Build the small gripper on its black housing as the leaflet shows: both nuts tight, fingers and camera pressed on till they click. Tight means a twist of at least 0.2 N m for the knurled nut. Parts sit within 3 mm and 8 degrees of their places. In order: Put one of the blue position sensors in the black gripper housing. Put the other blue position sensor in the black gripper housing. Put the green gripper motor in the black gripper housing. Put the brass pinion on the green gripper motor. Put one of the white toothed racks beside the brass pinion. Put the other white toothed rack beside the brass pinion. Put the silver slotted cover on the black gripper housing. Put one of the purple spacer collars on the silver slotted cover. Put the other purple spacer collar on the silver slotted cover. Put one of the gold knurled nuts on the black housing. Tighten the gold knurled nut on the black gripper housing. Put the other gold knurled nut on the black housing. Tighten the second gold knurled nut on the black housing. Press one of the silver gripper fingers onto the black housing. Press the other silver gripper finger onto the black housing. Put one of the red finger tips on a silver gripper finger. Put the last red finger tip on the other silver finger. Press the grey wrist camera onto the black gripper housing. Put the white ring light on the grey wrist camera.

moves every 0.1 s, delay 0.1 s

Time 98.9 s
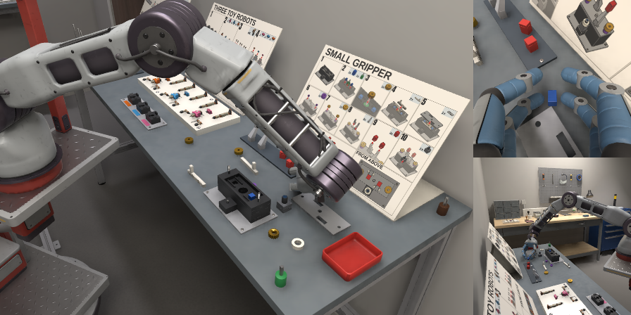C534 R548652445499564577600500501021t518482647i518519647m482518647r482481647e476553414

Rt500505500i500495500m500495500r500505500
Rt500505500i500495500m500495500r500505500
Rt500505500i500495500m500495500r500505500
Rt500505500i500495500m500497500r500502500
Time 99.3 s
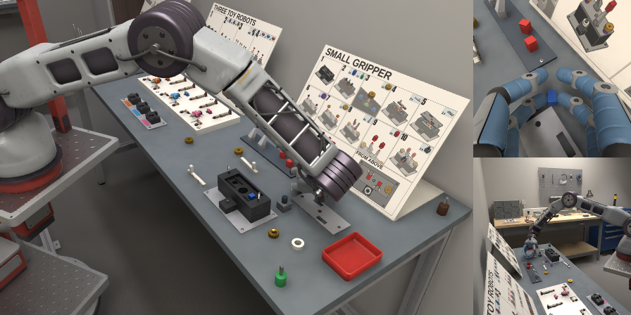C534 R548652445499564577600500501008t518489647i518513647m482513647r482487647e476553414

Rt500505500i500495500m500500499r500500499
Rt500505500i500495500m500500499r500500499
Rt500501500i500497500m500497499r500502499
Rt500503498i500495498m500492498r500508498
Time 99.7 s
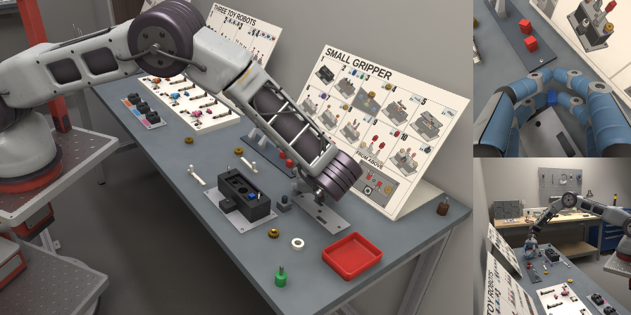C534 R548652445499564577600500501000t518494647i518508647m482513647r482486647e476553414

R500499500t500507496i500489494m500486495r500513495
Rt500511494i500484491m500482492r500518492
R500498500i500485492m500482492r500518492
R500497500
R500491500
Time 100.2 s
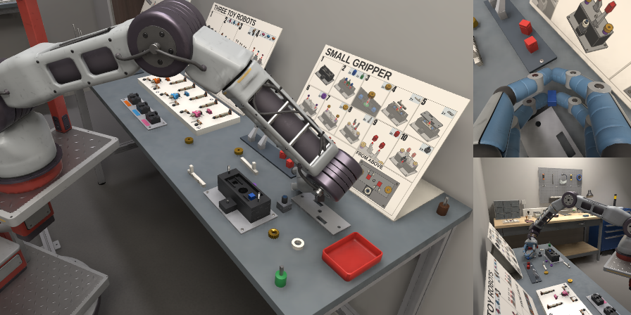C534 R548652445499564577600500501000t518495646i518506646m482511647r482488646e476553414

R500485500
R500480500
R500481500
R500488500
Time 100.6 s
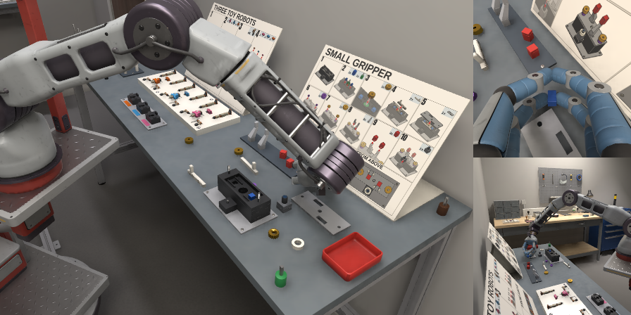C534 R548646445500564577600500501000t518495646i518506646m482511647r482488646e475549415

hold
hold
hold
R494500502493500500500
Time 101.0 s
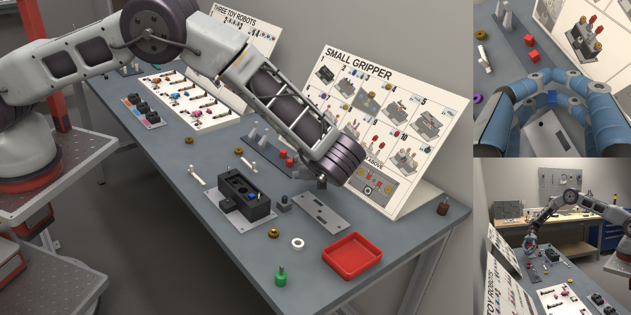C534 R548643445499564577600500501000t518495646i518506646m482511647r482488646e474547415

R487499503485500500500
R479497506476500500500
R474500507469500500500
R470500508465499500500
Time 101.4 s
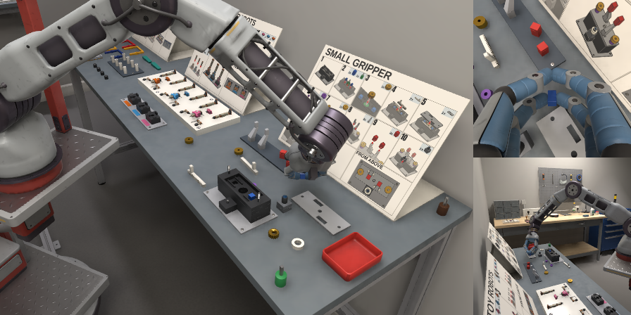C534 R542643446500580560600500501000t518495646i518506646m482511647r482488646e470537420

R470501507464500500500
R470502506463500500500
R472504506465500500500
R481510504475500500500
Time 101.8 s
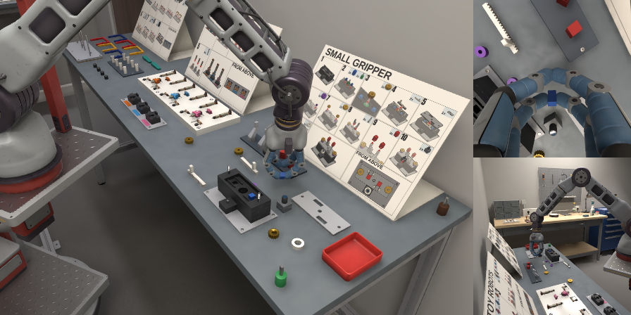C534 R530644447500599515600500501000t518495646i518506646m482511647r482488646e460521436

R491515502486500500500
R497513500494500500500
hold
hold
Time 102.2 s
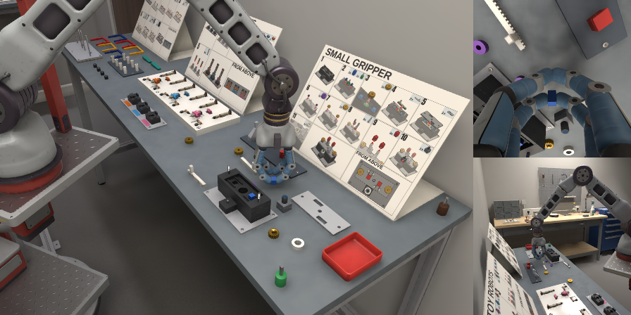C534 R526649447500600497600500501000t518495646i518506646m482511647r482488646e459519444

hold
R499503501
R499507501
R499510500
R500510500499500501500
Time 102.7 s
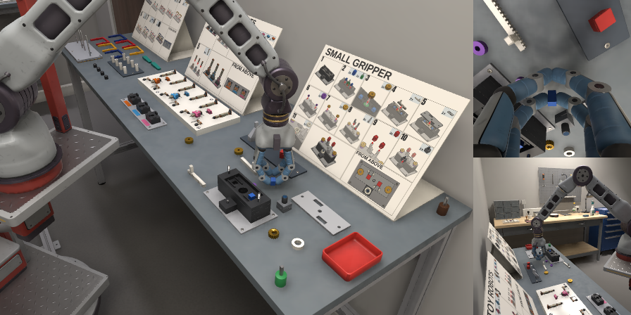C534 R526650448500600497600500501000t518495646i518506646m482511647r482488646e459520444

R500509500
R500508501
R500505500
hold
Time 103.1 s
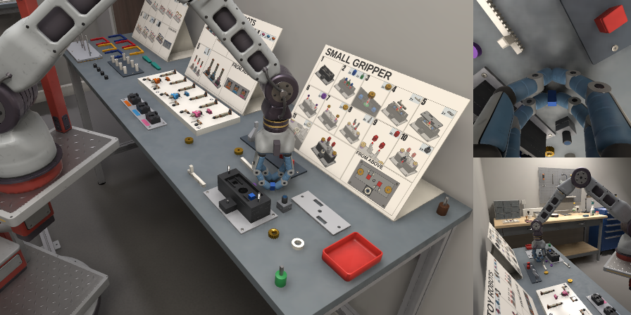C534 R526654447499600496600501501000t518495646i518506646m482511647r482488646e461522445

hold
Rt500507496i500489494m500485493r500515493
Rt500498499i500499498m500495497r500506497
Rt500488501i500511501m500506500r500495500
Rt500485501i500515501m500510500r500492500
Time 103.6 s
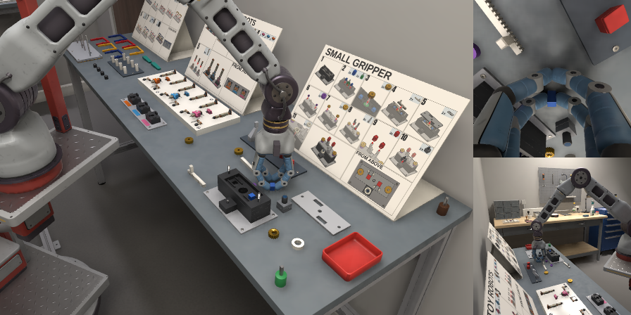C534 R526654447499600496600501501000t518494646i518506645m482511646r482488646e461523445

Rm500511501r500491501
Rm500507500
Rm500502500r500498500
Ri500503501
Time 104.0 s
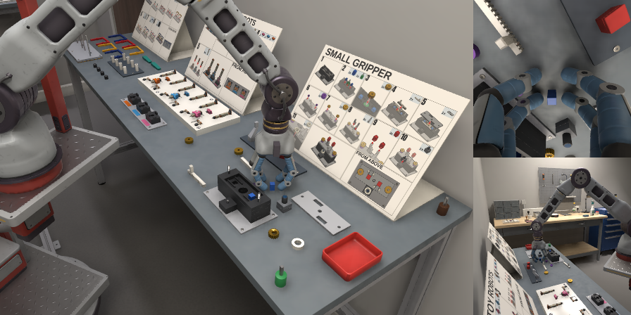C534 R526655447499600496600501501024t518480647i518519646m482521646r482479647e461523445

R500497500
R500490500
R500484500
R500480500i500499500
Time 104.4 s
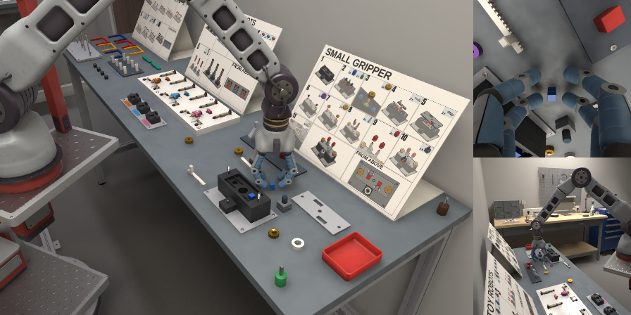C534 R526652447500600496600500501027t518479647i518522647m482521646r482479646e461522445

R500480500
R500481500
R499487500
R500493500
